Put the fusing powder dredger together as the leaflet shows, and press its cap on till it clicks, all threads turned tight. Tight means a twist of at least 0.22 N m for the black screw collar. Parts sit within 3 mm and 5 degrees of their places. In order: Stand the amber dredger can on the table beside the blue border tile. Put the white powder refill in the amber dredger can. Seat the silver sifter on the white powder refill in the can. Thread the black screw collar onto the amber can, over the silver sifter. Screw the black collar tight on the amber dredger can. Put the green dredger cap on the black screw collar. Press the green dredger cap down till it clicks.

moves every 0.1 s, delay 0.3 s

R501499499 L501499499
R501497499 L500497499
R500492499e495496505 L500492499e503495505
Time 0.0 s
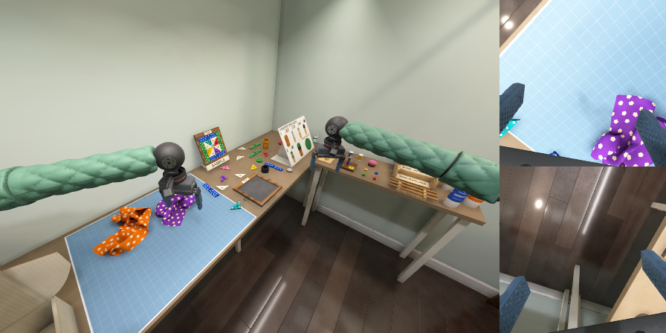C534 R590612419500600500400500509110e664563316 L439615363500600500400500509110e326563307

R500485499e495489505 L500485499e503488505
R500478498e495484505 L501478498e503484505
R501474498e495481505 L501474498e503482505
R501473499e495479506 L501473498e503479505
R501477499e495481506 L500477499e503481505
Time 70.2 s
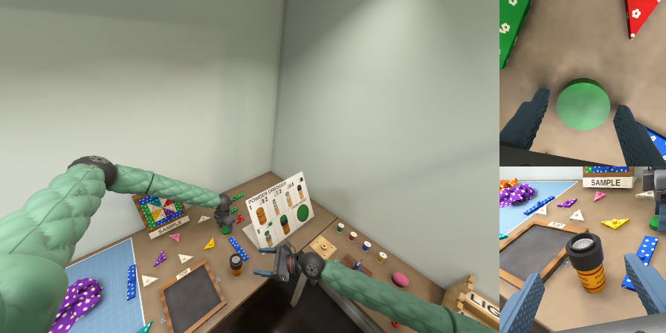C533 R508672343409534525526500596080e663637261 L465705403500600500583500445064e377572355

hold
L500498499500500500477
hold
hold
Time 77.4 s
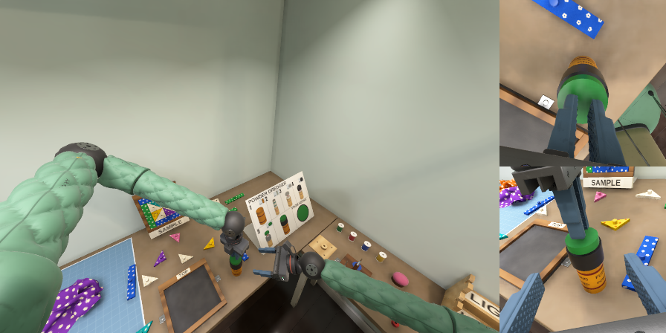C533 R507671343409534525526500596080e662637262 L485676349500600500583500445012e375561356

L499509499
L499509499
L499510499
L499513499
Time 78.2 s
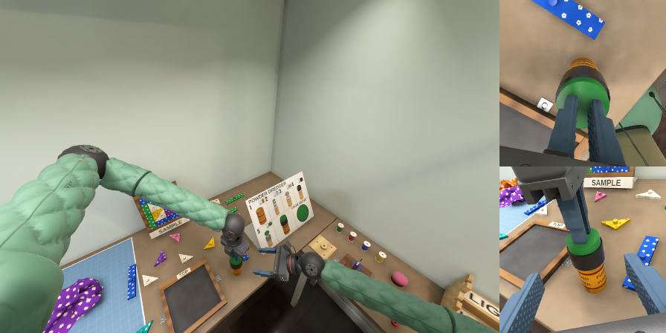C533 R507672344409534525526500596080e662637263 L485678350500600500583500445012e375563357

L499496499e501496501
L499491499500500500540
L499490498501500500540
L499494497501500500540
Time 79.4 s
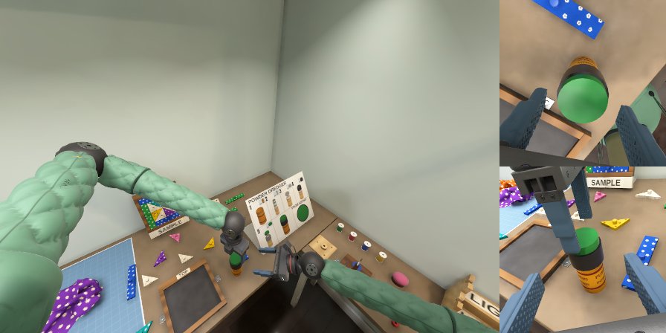C533 R507671343409534525526500596080e662637261 L485676349500600500583501445069e375560356

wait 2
L499504499
L499508499
L499510499
L500509500
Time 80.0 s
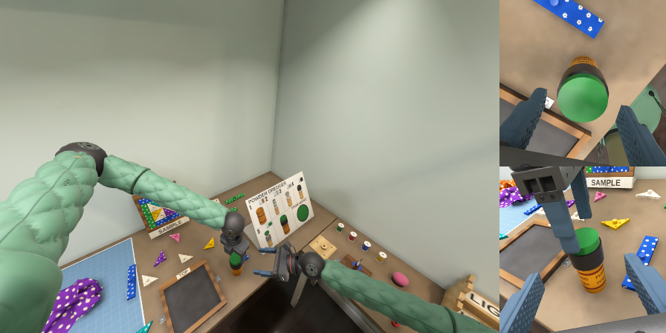C533 R507671343409534525526500596080e662637262 L485676349500600500583501445069e375560356

L500505499
hold
hold
L499499499500500499477
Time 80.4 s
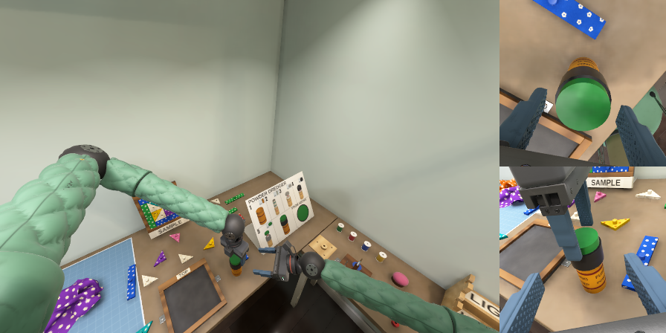C533 R507671343409534525526500596080e662637262 L485680349499600500583501445069e376563356

hold
hold
hold
hold
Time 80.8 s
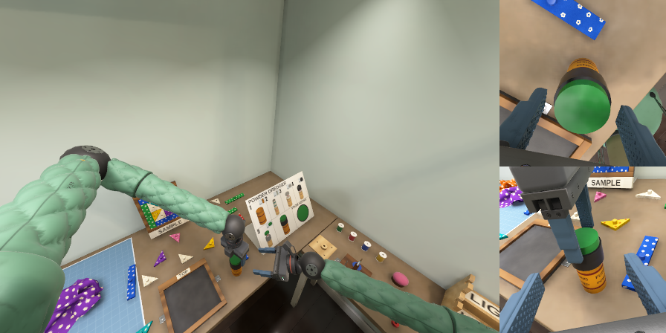C533 R507671343409534525526500596080e662637262 L485680349500600500583500445069e376564356

hold
L499497499
L499495499
hold
L500497499
hold
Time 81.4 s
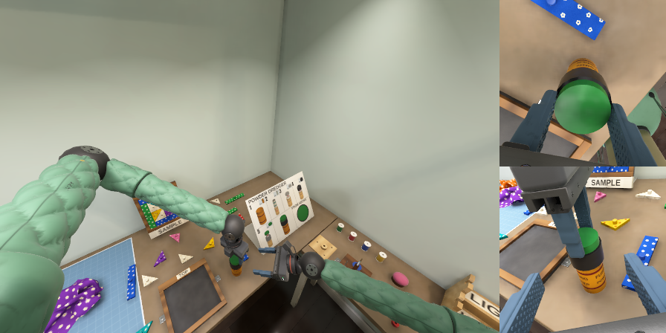C533 R507671343409534525526500596080e662637262 L485680349500600500583500445051e375563356

hold
L499501499
L499503499500500500525
hold
hold
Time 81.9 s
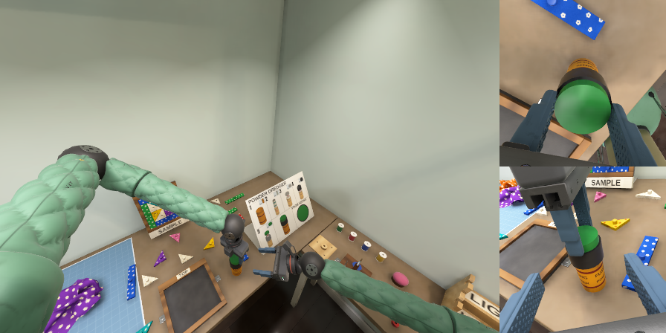C533 R507671343409534525526500596080e662637261 L485679349500600500583500445051e375563356

hold
L499498499500500500504
L499490499
L499479498500500500509
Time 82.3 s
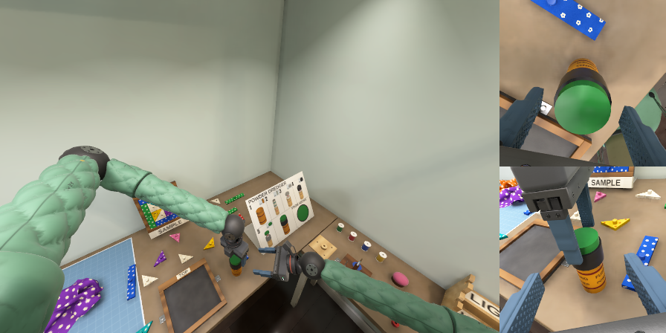C533 R507671343409534525526500596080e662637261 L485680349500600500583500445076e375564356

L495466496
L489458492e484474492
L478461485e475476486
L470471479e468480480
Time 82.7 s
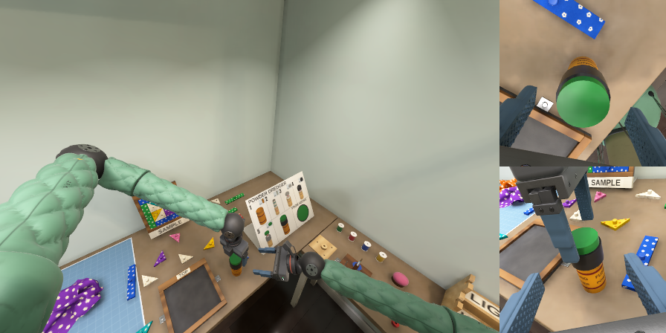C533 R507671343409534525526500596080e662637261 L485676349500600500583500445089e374561355

L471482481e473488481
L479489487e481494486
L489496493e491500493
L497498498
